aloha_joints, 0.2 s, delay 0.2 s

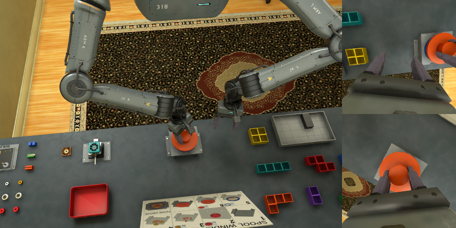R joints 54 24 -102 101 -43 -46 -73, 354 -6 898, 26 22 -94, 64 -77 0, 49. L joints 73 42 -121 121 -44 -46 -41, 345 163 948, 30 -8 -95, -27 -96 -1, 70. Torso joints 687. Base. Camera 768 -125 1942, -45 6 -89, 10 99 1
[1.274, 0.734, -2.104, 2.107, -0.773, -0.808, -0.720, 0.75, 0.934, 0.425, -1.786, 1.769, -0.758, -0.811, -1.279, 0.52, 0.687, 0.000, 0.000, 0.000]

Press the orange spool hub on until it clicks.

[1.274, 0.734, -2.104, 2.107, -0.773, -0.808, -0.720, 0.75, 0.928, 0.418, -1.796, 1.748, -0.731, -0.805, -1.299, 0.41, 0.687, 0.000, 0.000, 0.000]
